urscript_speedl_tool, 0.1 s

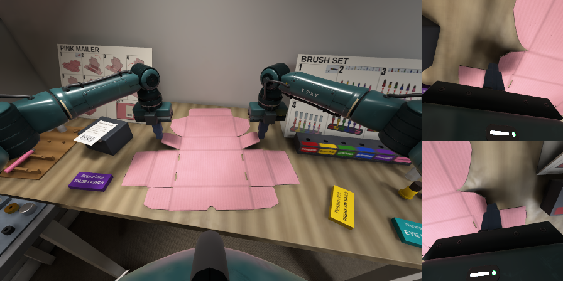R 179 390 466, 2 100 0, 100 -2 2, 0. L -184 390 463, -1 100 0, 100 1 1, 0. Base. Head 0 42. Camera 1220, 0 67 74, 100 0 0

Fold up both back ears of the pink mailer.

speedl(in_tool([0.001, 0.084, 0.067, 0.00, 0.00, 0.00]), a=5) # right
rq_move(255) # right
speedl(in_tool([0.002, -0.083, 0.068, 0.00, 0.00, 0.00]), a=5) # left
rq_move(255) # left
set_base([0.000, 0.000, 0.00])
set_head([0.00, 0.00])
